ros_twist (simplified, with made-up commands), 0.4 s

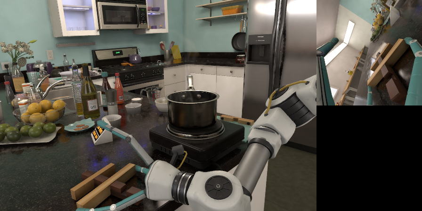R 588 197 80, 94 34 -3, -3 -1 -100, 175, tips 0 -108 192, 100 62 188, -100 61 189. Base. Camera 100 392 371, 76 -58 -28, -62 -79 -5

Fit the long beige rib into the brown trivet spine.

twist: {linear: {x: 0.000, y: 0.000, z: 0.000}, angular: {x: 0.00, y: 0.00, z: 0.00}}
gripper: {position: 0.175}
thumb: {thumb_x: 0.000, thumb_y: 0.000, thumb_z: 0.000}
index: {index_x: 0.001, index_y: -0.005, index_z: -0.001}
middle: {middle_x: -0.002, middle_y: -0.003, middle_z: -0.001}
cmd_vel: {linear: {x: 0.000, y: 0.000}, angular: {z: 0.000}}
